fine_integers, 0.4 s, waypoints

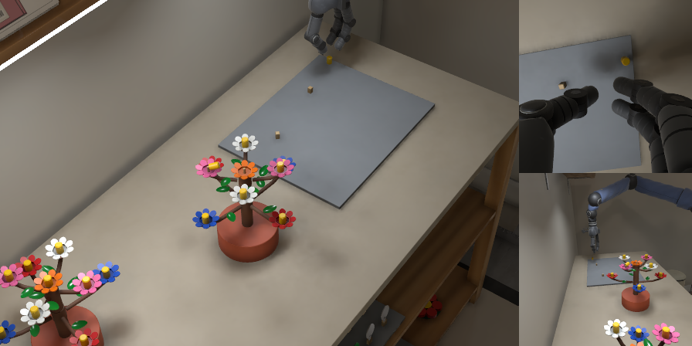R 804 -500 107, -2 0 -100, -49 -87 1, 17, tips 0 -20 177, 15 19 178, -15 19 178. Base. Camera 307 1153 1390, 27 -65 -71, -93 -36 -3
80442,-50017,10673,30322,-7878,-278,1660,0,-2024,17678,1517,1866,17830,-1517,1906,17815,0,0,0

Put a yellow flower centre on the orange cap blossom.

80774,-54132,5773,30252,-7960,-126,1687,0,-2029,17673,1517,1877,17825,-1517,1916,17810,4,5,-3
